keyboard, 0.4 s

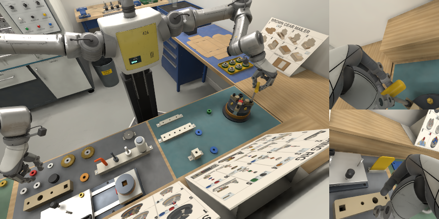R -530 563 195, 1 100 0, -28 0 -96, 10, tips 16 33 135, 17 71 136, 7 47 81, -11 43 71. L 451 527 591, 0 100 1, -86 0 52, 9, tips 16 -32 134, 27 -58 136, 7 -58 135, -11 -44 64. Camera 732, -5 75 66, 100 6 0

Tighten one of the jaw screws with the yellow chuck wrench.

L> e21 x9 ring 0 -1 -2
